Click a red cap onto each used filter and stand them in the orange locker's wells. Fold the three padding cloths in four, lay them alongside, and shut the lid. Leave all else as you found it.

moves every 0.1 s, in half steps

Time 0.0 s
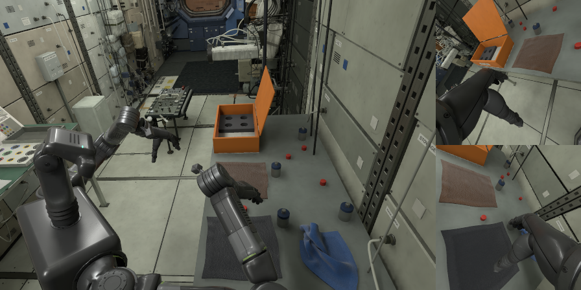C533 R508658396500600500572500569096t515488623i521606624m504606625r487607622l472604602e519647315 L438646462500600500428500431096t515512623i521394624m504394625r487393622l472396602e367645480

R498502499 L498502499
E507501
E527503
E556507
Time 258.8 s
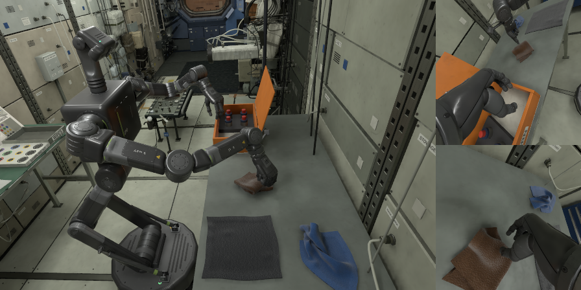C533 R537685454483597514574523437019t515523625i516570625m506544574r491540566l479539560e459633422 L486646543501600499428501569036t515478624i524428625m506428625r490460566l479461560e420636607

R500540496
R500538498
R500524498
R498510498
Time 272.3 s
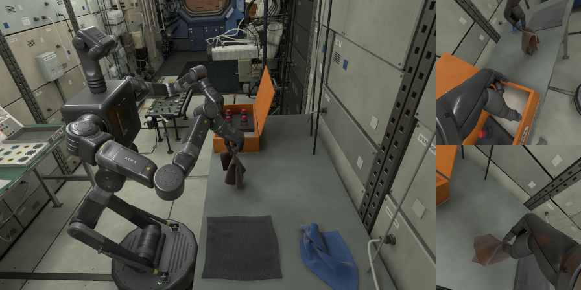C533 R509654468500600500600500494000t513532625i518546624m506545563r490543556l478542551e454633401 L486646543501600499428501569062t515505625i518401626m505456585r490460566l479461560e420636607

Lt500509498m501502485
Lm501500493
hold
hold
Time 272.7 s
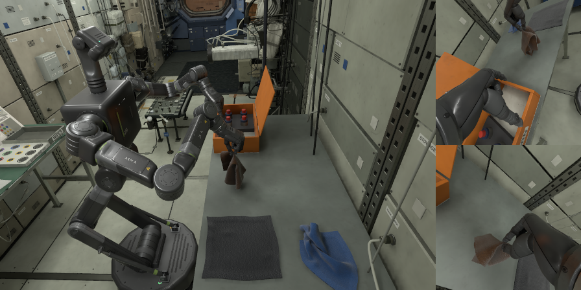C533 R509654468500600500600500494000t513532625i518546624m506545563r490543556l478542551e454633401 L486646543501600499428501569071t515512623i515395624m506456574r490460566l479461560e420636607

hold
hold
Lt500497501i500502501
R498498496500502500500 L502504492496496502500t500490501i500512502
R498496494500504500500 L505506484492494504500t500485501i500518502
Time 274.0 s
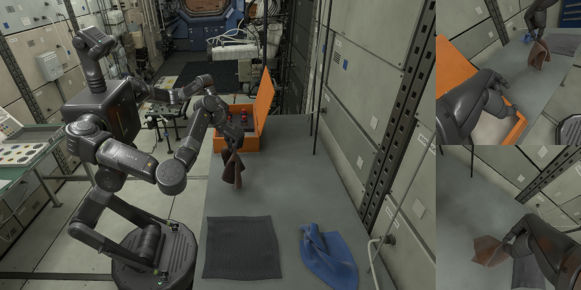C533 R509648466500600500597500476000t513532625i518546624m506545563r490543556l478542551e456630403 L492651527490594467413508549027t515482624i515424625m506456574r490460565l479461559e424647599

R500484490500514500500 L516518453472480511500t500496499i500506499m500501500r500499500l501500500
R500482490500514500500e510476504 L516518455472480511500t500499500i499500500m500500501r500500501
R498482490500516500500e510468502 L516518455472480511500i500499500r500501500
R498484490500516500500e510468502 L516518455472480511500r500501500
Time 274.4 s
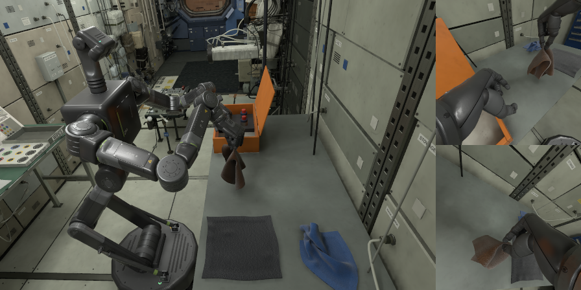C533 R509644464500600500594500466000t513532625i518546624m506545563r490543556l478542551e457626404 L496654517488585448407509535025t515481624i515425626m506457574r490460566l479461559e424654593

R498484490500516500500e508470504 L516518453472480511500
R500484490500514500500e508472504 L516520453472480511500r500499500
R500482490500514500500e508470504 L516518453472480511500l500500501
R498484490500514500500e508472506 L516518453474480511500
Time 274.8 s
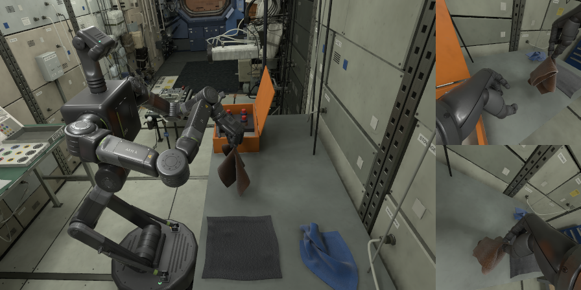C533 R509641462500600500590500457000t513532625i518546624m506545563r490543556l478542551e459621404 L499657508490572432402506521026t515482624i516425626m506456575r490460566l479461559e423661586

R498484492500514500500e506472504 L514518455474482511500
R500486492500512500500e506474504 L512516459476484511500
R500490492500510500500e504476502 L509514470482486509500
R498492494500508500500e504478502 L505510478488490504500
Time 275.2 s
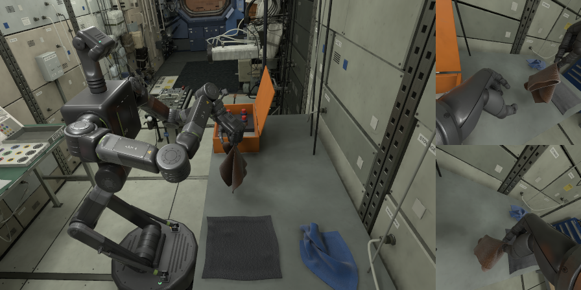C533 R510638461500600500586500449000t513532625i518546624m506545563r490543556l478542551e460617404 L503660500493560420400501509026t515482624i516425626m506456575r490460566l479461560e422668578

L502504488494494502500
hold
L498500498
hold
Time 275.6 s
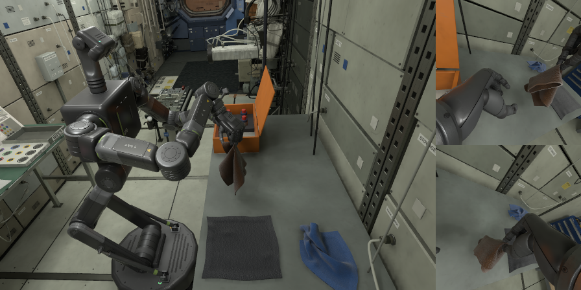C533 R509637461500600500585500448000t513532625i518546624m506545563r490543556l478542551e460615404 L503660498495558418400500506026t515482624i516425626m506456575r490460566l479461560e421669577

hold
hold
hold
hold
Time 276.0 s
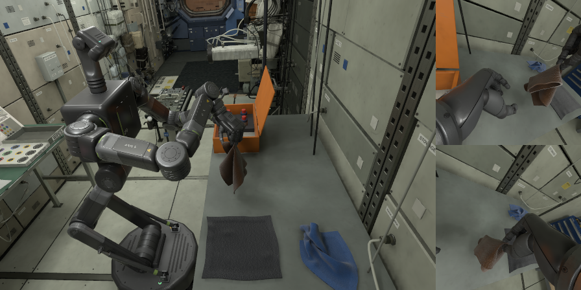C533 R510637461500600500585500448000t513532625i518546624m506545563r490543556l478542551e460615404 L503660498495558418400500506026t515482624i516425626m506456575r490460566l479461560e421669577

hold
hold
hold
hold
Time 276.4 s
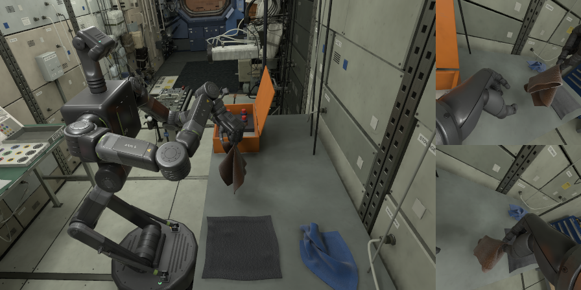C533 R510637461500600500585500448000t513532625i518546624m506545563r490543556l478542551e460615404 L503660498495558418400500506026t515482624i516425626m506456575r490460566l479461560e421669577

hold
hold
hold
hold
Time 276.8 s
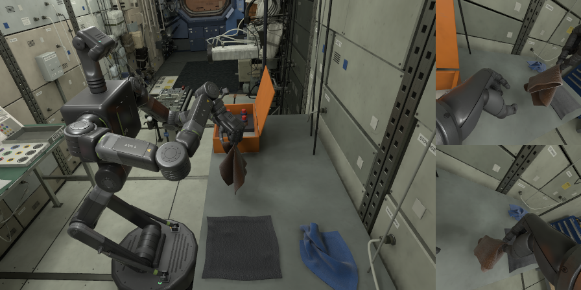C533 R510637461500600500585500448000t513532625i518546624m506545563r490543556l478542551e460615404 L503660498495558418400500506026t515482624i516425626m506456575r490460566l479461560e421669577

hold
hold
hold
hold
